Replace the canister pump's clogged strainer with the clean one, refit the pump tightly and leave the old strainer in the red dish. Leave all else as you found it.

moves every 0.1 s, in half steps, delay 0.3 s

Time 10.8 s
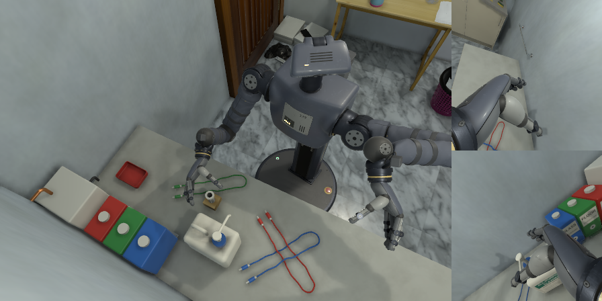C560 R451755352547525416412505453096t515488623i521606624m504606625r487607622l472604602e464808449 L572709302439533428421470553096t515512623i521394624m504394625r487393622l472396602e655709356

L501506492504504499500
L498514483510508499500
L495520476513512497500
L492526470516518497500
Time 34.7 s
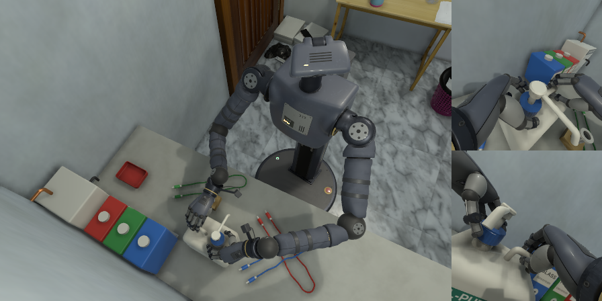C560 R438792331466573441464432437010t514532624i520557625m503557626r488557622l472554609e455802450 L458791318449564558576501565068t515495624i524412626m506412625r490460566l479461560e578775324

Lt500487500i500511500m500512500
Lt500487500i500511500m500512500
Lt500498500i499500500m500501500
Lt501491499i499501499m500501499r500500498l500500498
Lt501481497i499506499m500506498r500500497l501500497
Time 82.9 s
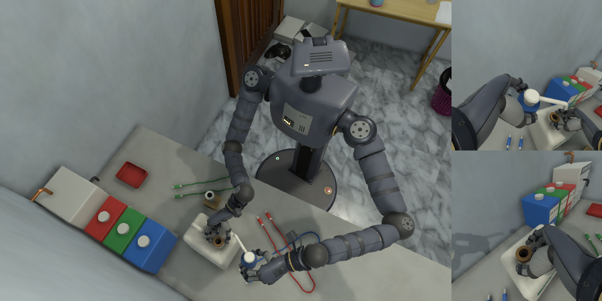C560 R457793319495572431400500507034t515513624i515580625m506544574r490541566l479540560e471797421 L488762295432561540560517578046t515485624i523424625m506423624r490457556l478458551e610757319

Rt500512500i500488500
Rt500513500
Rt500507500l500500499
Rt500504499i500495499m500500499r500500499
Rt501512497i502486497m500500497r500500497l501500497
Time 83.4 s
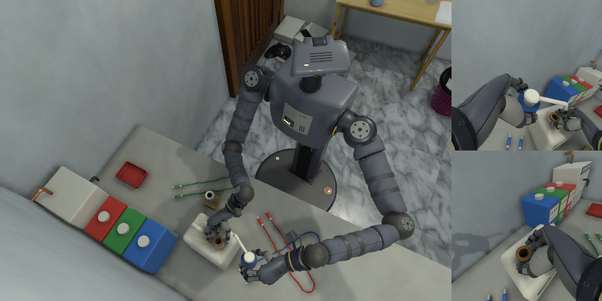C560 R457793319495572431400500507025t515519625i515575626m506544574r490540566l479539560e471797421 L488762295432561540560517578046t515485624i523424625m506423624r490457556l478458551e609757319

Rt502520494i503479494
Rm500500497r500500497l501501497
Rt501522494i502479494m500500497r500500497l501500497
Rm500500497r500500497
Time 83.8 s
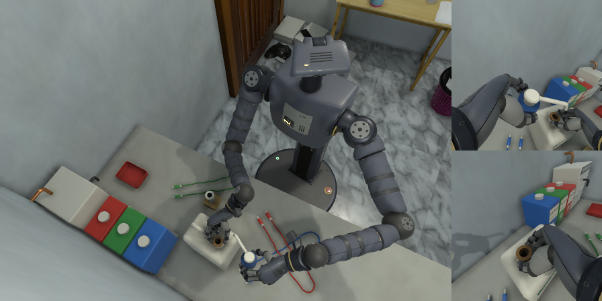C560 R457793319495572431400500507021t515521624i516572625m506544572r490540564l479539558e471797421 L488762295432561540561517578046t515485624i523424625m506423624r490457556l478458551e609757319

Rm500500497r500500497l500500498
Rm500500497r500500497l500500498
hold
R500498500m500500497r500501498l500501498
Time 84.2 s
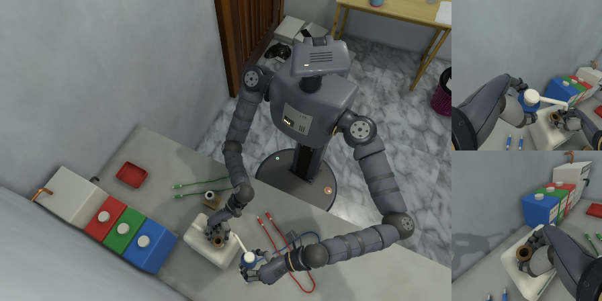C560 R457793319495572431400500507021t515522624i515571625m506544568r490540560l479539555e471797421 L488762295432561540561517578046t515485624i523424625m506423624r490457556l478458551e609757319

R500486500
R500472500
R501458502m500501498r499501499l500501499e474474485
R501446502e466462482
R498430501e478460474
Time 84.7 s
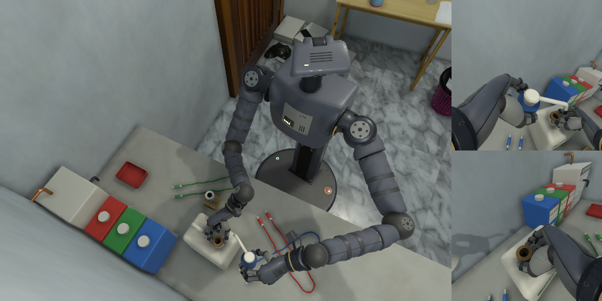C560 R457791319495572431400500507021t515522624i515571625m506544564r491541558l479540552e471796420 L488762295432561540561517578046t515485624i523424625m506423624r490457556l478458551e609757319

R498418501r500501499l500501499e479452470
R500412503502498499500e469440471
R494414508504498502500e471442475
R478438530511492506500e466462495
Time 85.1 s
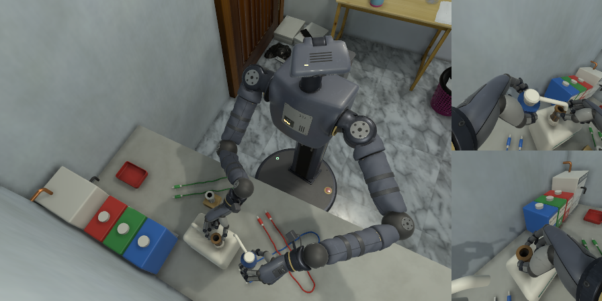C560 R457776319495572431400500507021t515522624i515571625m506545563r490542557l478542551e465787415 L488762295432561540561517578046t515485624i523424625m506423624r490457556l478458551e609757319

R459466554519486510500e453480522
R447488567525484513500e437482544
R446500571526482515500e427476556
R446508571529482515500e432482562
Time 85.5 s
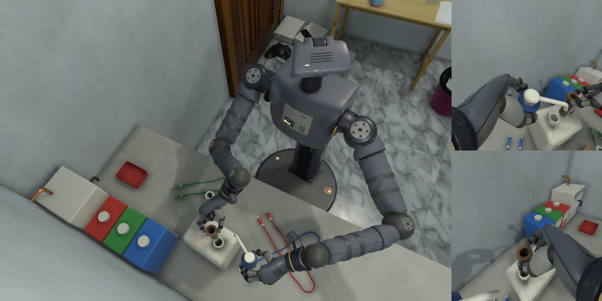C560 R454763323496576435400497502021t515522624i515571625m506545563r490542556l478542551e460779412 L488762295432561540561517578046t515485624i523424625m506423624r490457556l478458551e609757319

R444510570529482515500e445488561
R443510566526482515500e452490563
R440516565527482513500
R435522565529482515500
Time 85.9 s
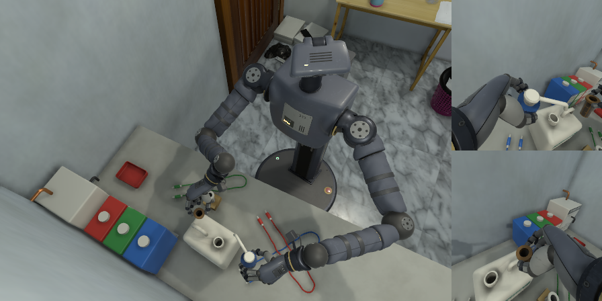C560 R442764339494587451402486487021t515522624i515571625m506545563r490542556l478542551e445775424 L488762295432561540561517578046t515485624i523424625m506423624r490457556l478458551e609757319

R432526562527482516500
R429532559526484515500
R427538556527484513500
R426542552527482513500e477488574
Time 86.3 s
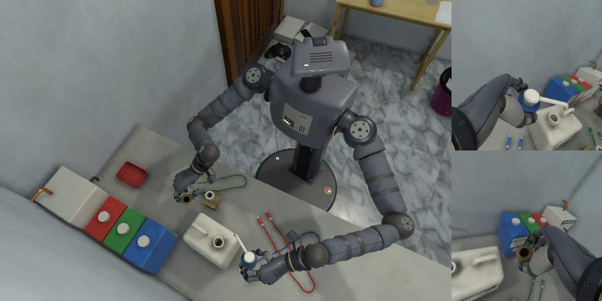C560 R428768354489595469407480470021t515522624i515571625m506545563r490542556l478542551e435773438 L488762295432561540561517578046t515485624i523424625m506423624r490457556l478458551e609757319

R424544547525482513500e481488572
R424544547523484514500
R426546549526484515500e495500558
R424546547526484515500 Li498512498m501513496
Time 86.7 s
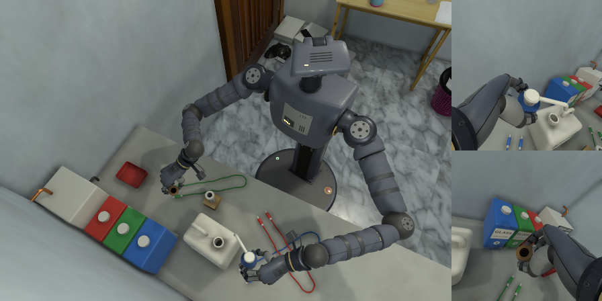C560 R411777367482598487414478454021t515522624i515571625m506545563r490542556l478542551e429771454 L488762295432561540561517578046t515485624i523424625m506423624r490457556l478458551e609757319

R424546547526484515500
R426546549526482515500
R426546549525482513500
R424546547525484513500
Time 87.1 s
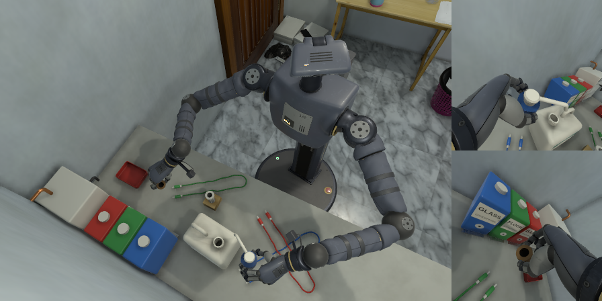C560 R394787378472596503423480439021t515522624i515571625m506545563r490542556l478542551e428770467 L488762295432561540561517578046t515485624i523424625m506423624r490457556l478458551e609757319

R424546547524484516500
R426546549524482516500
R426548549525482513500
R427552547522484513500
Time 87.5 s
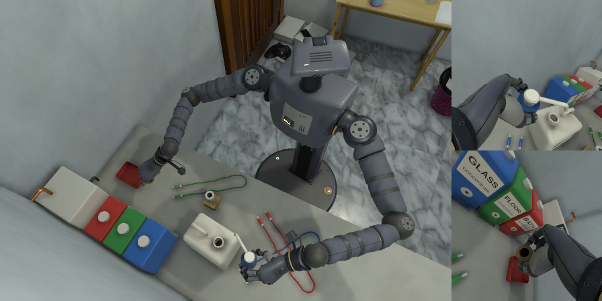C560 R377797389462591517434486427021t515522624i515571625m506545563r490542556l478542551e427768476 L488762295432561540561517578046t515485624i523424625m507423624r490457556l478458551e609757319

R430556545522486513500
R439556537518488511500
R450552528514490509500
R466540519511492506500
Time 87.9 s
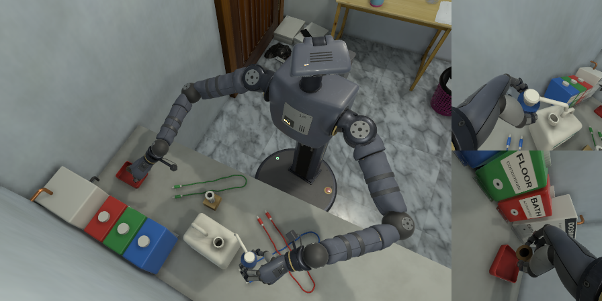C560 R361808400450582527445494417021t515522624i515571625m506545563r490542556l478542551e427768481 L488762295432561540560517578046t515485624i523424625m507423624r490457556l478458551e609757319

R479526513507496505500
R490514506 Lt503473494
hold
hold
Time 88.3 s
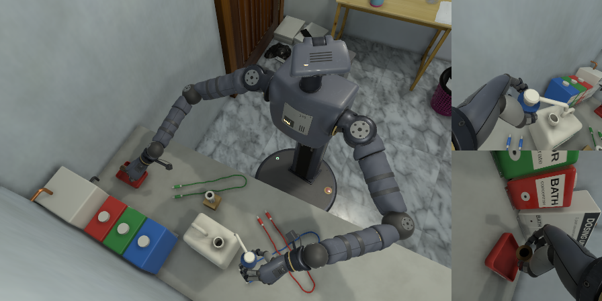C560 R350818406443576532451500413021t515522624i515571625m506545563r490542556l478542551e428769481 L488762295432561540560517578046t515485624i523424625m507423624r490457556l478458551e609757319

hold
hold
R498512501e499498498
R497528503
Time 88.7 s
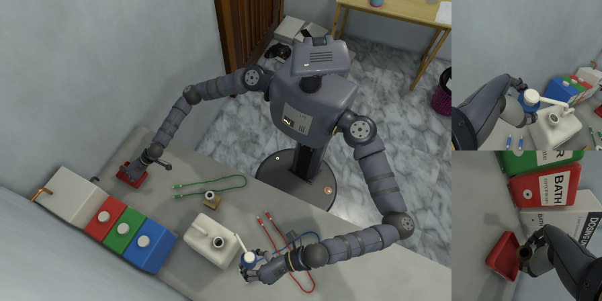C560 R349819406443575532451500413021t515522624i515571625m506545563r490542556l478542551e428770480 L488762295432561540560517578046t516485625i523424625m507423624r490457556l478458551e609757319

R496538501
R496544501
R498538501
R501528502
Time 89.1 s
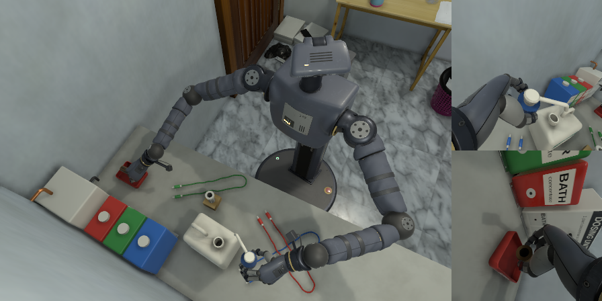C560 R349823407443575532451500413021t515522624i515571625m506545563r490542556l478542551e428770480 L488762295432561540560517578046t516485625i523424625m507423624r490457556l478458551e609757319

R500514500
hold
R502500499
hold
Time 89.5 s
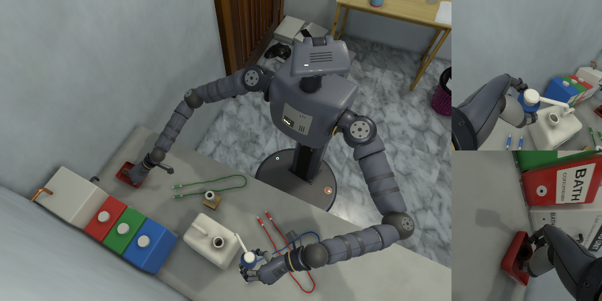C560 R349831407443575532451500413021t515522624i515571625m506545563r490542556l478542551e430774478 L488762295432561540561517578046t516485625i523424625m507423624r490457556l478458551e609757319

hold
hold
Rt501511498i501489498
Rt499500500i500499500
Rt500499500i500501500
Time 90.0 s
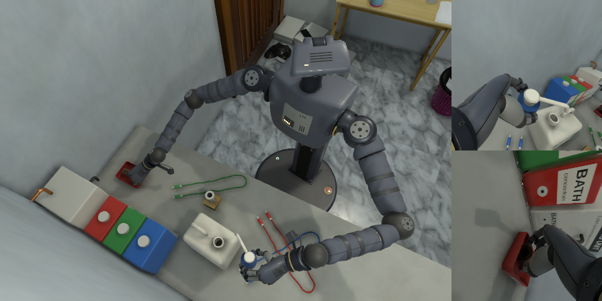C560 R349831407443575532451500413021t515522624i515571625m506545563r490542556l478542551e430774478 L488762295432561540561517578046t516485625i523424625m507423624r490457556l478458551e609757319

Rt500498500i500503500
Rt500497500i500504500
Rt500492500i500507500m500499503r500499502l500499501
Rt500493500m500499506r500497503l501497503
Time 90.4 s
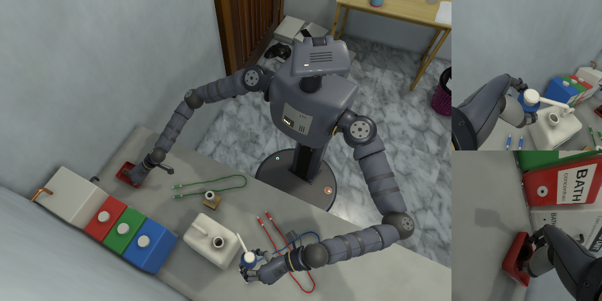C560 R349831407443575532451500413024t515520624i515573625m506545563r490542556l478542551e430774478 L488762295432561540561517578046t516485625i523424625m507423624r490457556l478458551e609757319

Rr500499506l500498503
Rm500500506r500499504l501498506
Ri500501500m500500506r500500503
R502492499499500498500r500500502
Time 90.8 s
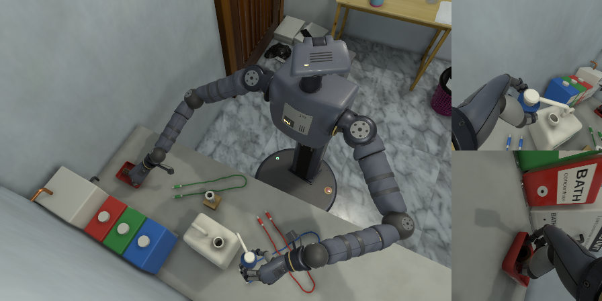C560 R349831407443575532451500413033t515514624i515579625m506544566r490541558l478541552e430774478 L488762295432561540561517578046t516485625i523424625m507423624r490457556l478458551e609757319

R506478498r500500502l500500502
R512460495496502495500m500500501r500500502
R519442491493504495500r500500502l500500502
R528432489489508494500r500500502
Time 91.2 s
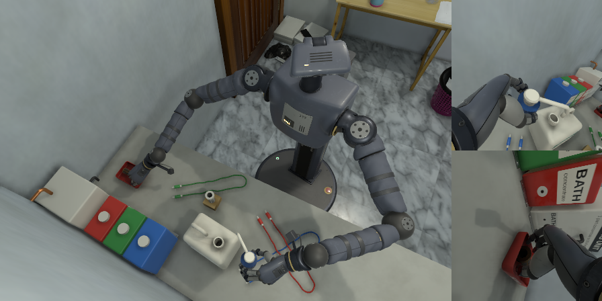C560 R349830406443576532451500413035t515512624i515581625m506543573r490540563l479539558e430774478 L488762295432561540561517578046t516485625i523424625m507423624r490457556l478458551e609757319

R542434487485510489500
R556448488481512485500
R569466491477514483500
R574478494474516483500e504492531
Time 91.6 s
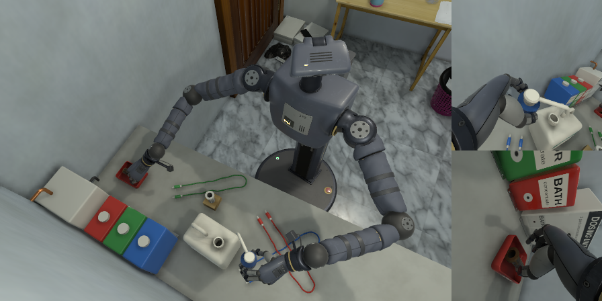C560 R354817404448580529447496415035t515512624i515581625m506543574r490540565l478539560e428769482 L488762295432561540561517578046t516485625i523424625m507423624r490457556l478458551e609757319

R574484494473516481500e504490531 Lt501474494i500512498m499513496
R573484492474516480500
R573486492474516480500
R571486494476516481500
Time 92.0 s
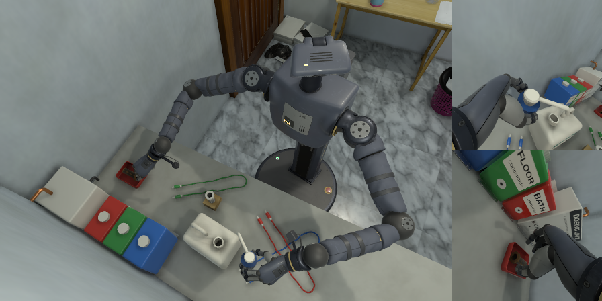C560 R368811402459589520439490421035t515512624i515581625m506543574r490540566l478539560e429768488 L488762295432561540561517578046t516485625i523424625m507423624r490457556l478458551e609757319

R571486494476516481500
R571486494473514481500
R570488495473514481500
R571488494476516481500
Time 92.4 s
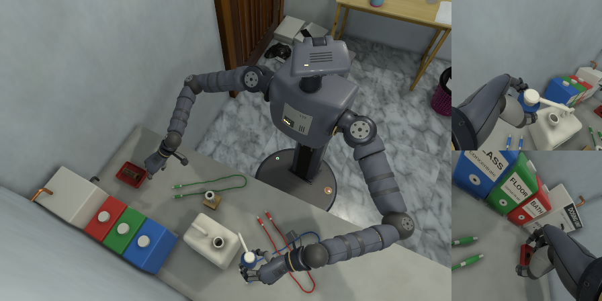C560 R384808400474596506428484432035t515512624i515581625m506543574r490540566l478539560e430767493 L488762295432561540561517578046t515485624i524424625m506423624r490457556l478458551e609757319

R571486494476516481500
R571486494473516481500
R573488495473516481500
R573488495476516481500
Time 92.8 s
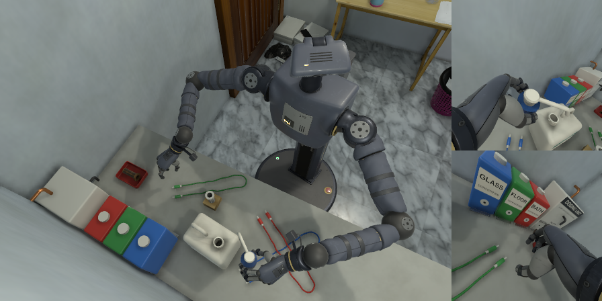C560 R401805398487598488419483444035t515512624i515581625m506543574r490540566l478539560e432767498 L488762295432561540561517578046t515485624i524424625m506423624r490457556l478458551e609757319

R574488494476514481500
R576488492473514481500e509512508
R576488492473516481500e510518502
R573492489476516481500
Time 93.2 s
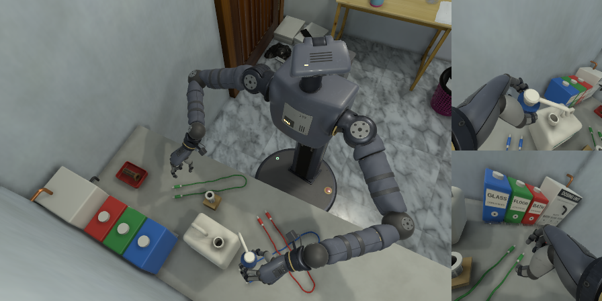C560 R417802396498595470410485458035t515512624i515581625m506543574r490540566l478539560e434769502 L488762295432561540561517578046t515485624i524424625m506423624r490457556l478458551e609757319

R566500482476516481500
R550512469476514481500
R531528457478512484500
R516532454482510489500
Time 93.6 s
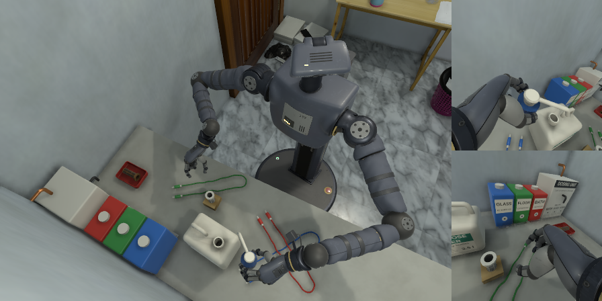C560 R434799393506587451405491472035t515512624i515581625m506543574r490540566l478539560e437774502 L488762295432561540561517578046t515485624i524424625m506423624r490457556l478458551e609757319

R507526465488506492500
R504516480493504495500
hold
R500500500
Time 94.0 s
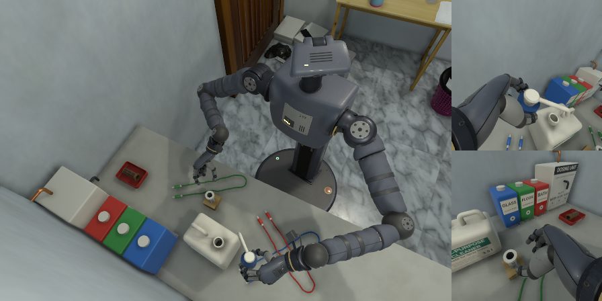C560 R442803384510577437402498482035t515512624i515581625m506543574r490540566l478539560e442787495 L488762295432561540561517578046t515485624i524424625m506423624r490457556l478458551e609757319

Lt503474495i498512498
hold
hold
hold
